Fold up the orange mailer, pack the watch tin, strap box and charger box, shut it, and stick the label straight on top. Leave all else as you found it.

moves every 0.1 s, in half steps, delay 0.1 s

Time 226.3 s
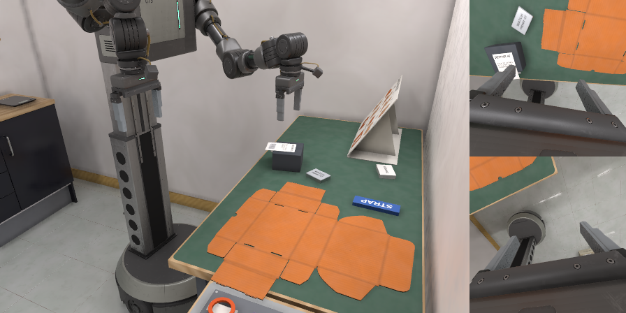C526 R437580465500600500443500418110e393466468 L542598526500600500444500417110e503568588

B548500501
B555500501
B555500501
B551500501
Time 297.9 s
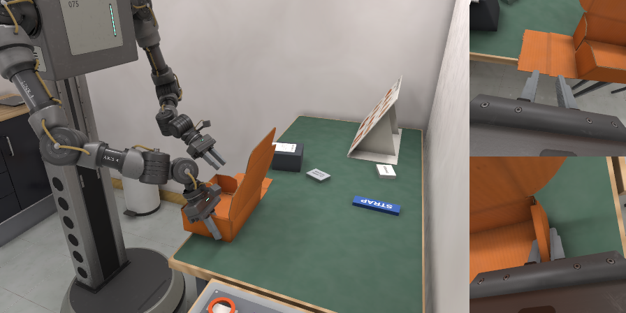C526 R484663454543588480458500409009e387594462 L484652543570558458448500414031e426606634

L507504495502500501497
hold
L507504495500500500497
hold
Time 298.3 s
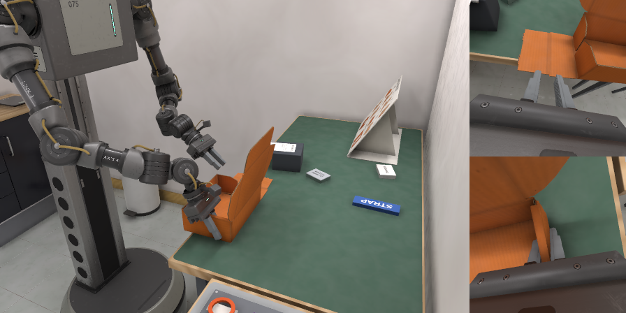C526 R484663454543588480458500409009e387594462 L484652543570559458448500414025e426606634

L504504495500500503497
hold
L507504495500500500497
hold
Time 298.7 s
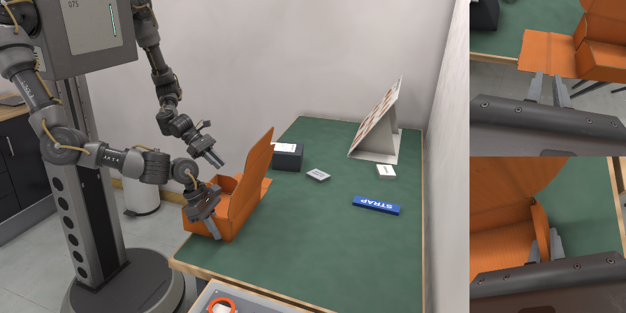C526 R484663454543588480458500409009e387594462 L484652543569559458448500414019e426606634

L507506495502500501497
hold
L507504495500500500497
hold
